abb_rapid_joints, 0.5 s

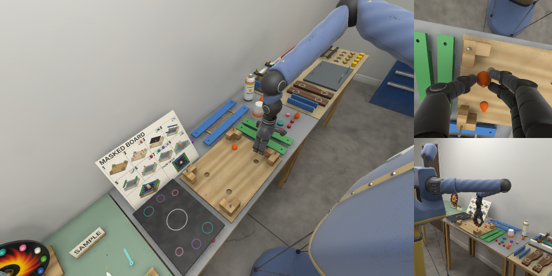R joints 94 35 -116 127 -69 -12 73, 551 -143 996, 1 0 -100, -28 96 -1, 23, tips 0 -24 177, 15 21 178, -15 22 178. Torso joints 890. Base. Camera 194 416 1773, 56 -37 -74, -61 -79 -7
MoveAbsJ [94.3,35.5,-116.3,127.2,-69.0,-12.0,72.9], vmax, fine, tool0;
g_MoveTo 23.2;
Set_thumb [0.0,-24.3,176.7];
Set_index [15.2,21.1,177.8];
Set_middle [-15.2,21.6,178.3];
Set_torso [889.9];
Set_base [0.0,0.0,0.0];

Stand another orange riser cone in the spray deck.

MoveAbsJ [91.3,31.8,-117.1,124.5,-67.2,-14.1,70.2], vmax, fine, tool0;
g_MoveTo 7.9;
Set_thumb [0.0,-9.7,170.7];
Set_index [15.2,11.6,173.8];
Set_middle [-15.2,9.2,174.3];
Set_torso [888.8];
